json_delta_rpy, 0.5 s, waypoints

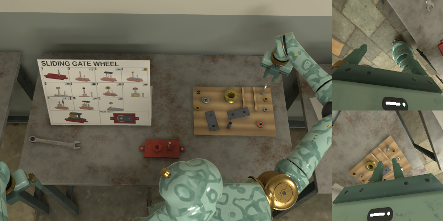R 519 -483 1000, 1 1 -100, -71 -70 -1, 26. L 319 485 1142, 0 0 -100, 23 -97 0, 110. Base. Camera -62 150 2222, 42 -14 -90, -33 -95 0

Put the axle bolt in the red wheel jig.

{"right": {"position": {"x": 3.5, "y": -14.9, "z": -53.2}, "rotation": {"roll": -0.5, "pitch": -0.3, "yaw": -1.2}}, "left": {"position": {"x": 0.2, "y": 0.5, "z": -0.3}}, "base": {"forward": 0.1, "left": 0.2, "turn_left": 0.0}}
